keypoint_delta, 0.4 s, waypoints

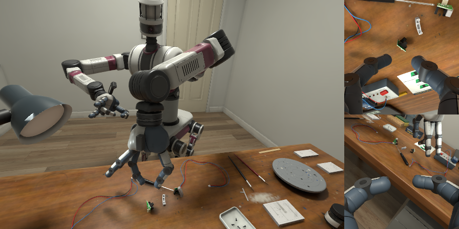R -192 280 569, 66 18 -73, -61 -45 -66, 26, tips 0 -23 129, 23 99 132, 0 21 131, -23 99 132. L -38 322 298, 3 97 -24, 95 -10 -28, 26, tips 0 22 145, 23 -102 129, 0 -21 147, -23 -102 129. Camera 403, 2 42 91, 100 -6 0

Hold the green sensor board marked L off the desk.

R500500500497498497503502503t500499500i500504496m500500500r500504496 L497514495509500509516492465t500500500i500500500m500500500r500500500
